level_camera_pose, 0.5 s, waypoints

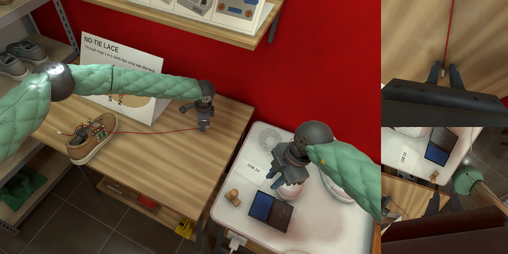R 241 732 370, -26 97 -5, 21 0 -98, 24. L 45 916 726, 0 100 0, -5 0 100, 24. Base. Camera 928, -1 79 62, 100 1 0
R560683343474597495521500402024 L511729432500600500495500600024 B500500500

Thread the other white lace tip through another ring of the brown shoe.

L511729431500600500495500600017
